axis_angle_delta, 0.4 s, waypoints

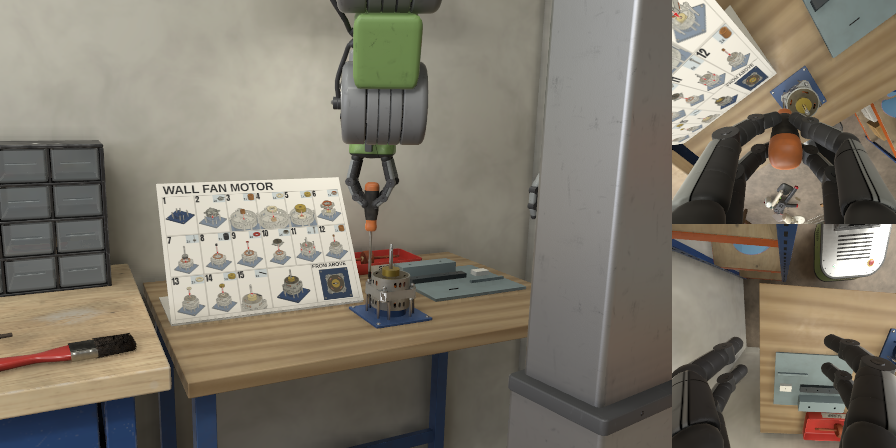R 380 -508 208, 0 1 -100, 5 100 1, 90, tips 18 -53 146, 18 53 147, -18 53 147, -18 -53 147. L 537 -113 240, 0 0 -100, -71 -70 0, 7, tips 19 13 146, 18 -11 146, -18 -10 146, -18 12 146. Base. Camera -458 600 423, 83 -52 -19, -53 -85 1

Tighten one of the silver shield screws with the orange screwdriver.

right position: -0.1 0.0 0.0; gripper: 9.1; thumb: 0.0 0.0 0.0; index: 0.0 0.0 0.0; middle: 0.0 0.1 0.0; ring: 0.0 0.0 0.0
left position: 0.1 0.2 0.4; rotation: 0.00 0.00 1.00 44.1; gripper: 0.0; thumb: -0.1 -1.0 -0.4; index: 0.2 1.7 -0.8; middle: 0.2 1.7 -0.8; ring: 0.2 -2.1 -1.1
base: 0.0 0.0 0.0
